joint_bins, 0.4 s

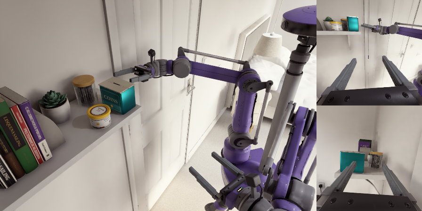R joints 19 0 75 105 62 80, 567 -154 1464, 74 65 17, 66 -75 -1, 80. L joints 43 -9 90 88 111 91, 355 206 1332, 38 -92 -7, -92 -39 11, 80. Torso joints 320. Camera 563 591 1829, -14 -81 -56, -98 18 -1

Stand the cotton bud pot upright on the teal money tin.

117 148 117 142 117 116 255 128 128 128 128 128 128 255 128
